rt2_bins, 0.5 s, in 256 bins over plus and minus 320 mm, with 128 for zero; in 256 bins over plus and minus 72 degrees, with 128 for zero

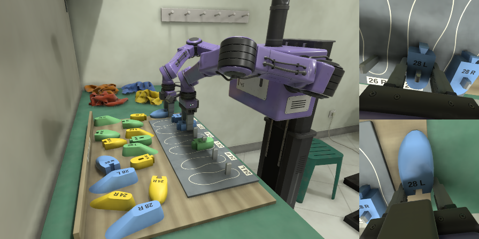R 394 -288 847, 0 0 -100, 6 -100 0, 54. L 365 -95 857, 0 0 -100, 0 -100 0, 48. Base. Camera 683 731 1249, -30 -87 -38, -95 32 1

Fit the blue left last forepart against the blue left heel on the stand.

0 128 128 128 128 128 128 136 128 128 128 129 128 128 96 128 128 128
